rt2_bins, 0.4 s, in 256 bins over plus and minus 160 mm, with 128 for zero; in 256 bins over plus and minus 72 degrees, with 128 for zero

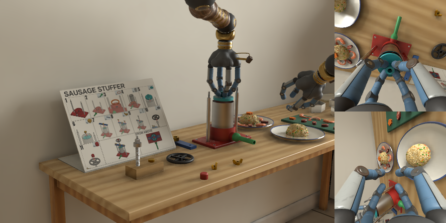R 543 -338 166, 76 -16 -63, -33 75 -58, 48, tips 0 -33 179, 33 0 179, 0 34 179, -34 0 179. L 709 -98 207, 0 0 -100, -87 50 0, 19, tips 0 19 178, 20 0 179, 1 -20 178, -19 0 178. Base. Camera -590 1339 591, 73 -64 -24, -66 -75 0

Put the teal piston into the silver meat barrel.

0 128 128 128 128 128 128 193 128 128 128 128 128 128 128 128 128 128 128 128 128 128 119 128 128 128 249 128 128 128 128 128 128 128 128 128 128 128 128 128 128 128
